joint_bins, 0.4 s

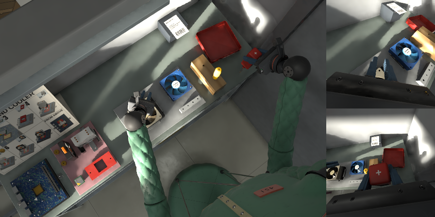R joints -6 -1 26 141 29 -93 155, 552 -373 1112, 72 16 -67, 21 -98 -1, 42. L joints -2 6 -13 110 30 -62 148, 675 51 897, 55 -53 -64, -70 -72 0, 20. Torso joints 920. Base. Camera 330 166 2135, 19 -12 -97, -50 -87 0

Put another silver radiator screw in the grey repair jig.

128 128 128 128 128 128 128 73 118 147 146 136 155 127 117 45 128 128 128 128
